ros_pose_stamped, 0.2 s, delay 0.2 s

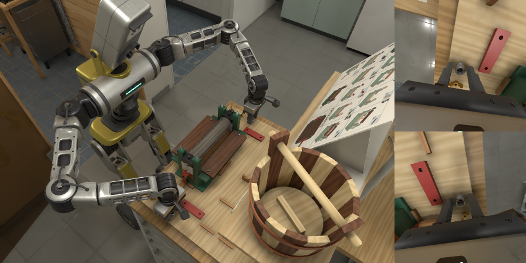R 464 -199 924, 0 0 -100, 4 -100 0, 35. L 441 350 924, 0 1 -100, 4 -100 -1, 35. Base. Camera 819 -457 1932, -41 47 -79, 77 64 -2
right_pose: {position: {x: 0.4636, y: -0.1985, z: 0.9236}, orientation: {x: -1.000, y: -0.021, z: -0.002, w: 0.000}}
right_gripper: {position: 0.0353}
left_pose: {position: {x: 0.4405, y: 0.3502, z: 0.9241}, orientation: {x: -1.000, y: -0.021, z: 0.000, w: 0.003}}
left_gripper: {position: 0.0353}
base: {forward: 0.0000, left: 0.0000, turn_left: 0.000}

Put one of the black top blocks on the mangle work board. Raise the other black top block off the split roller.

right_pose: {position: {x: 0.4632, y: -0.1973, z: 0.9658}, orientation: {x: -1.000, y: -0.022, z: -0.003, w: 0.001}}
left_pose: {position: {x: 0.4404, y: 0.3487, z: 0.9662}, orientation: {x: -1.000, y: -0.021, z: 0.000, w: 0.002}}
base: {forward: -0.0001, left: -0.0001, turn_left: 0.000}
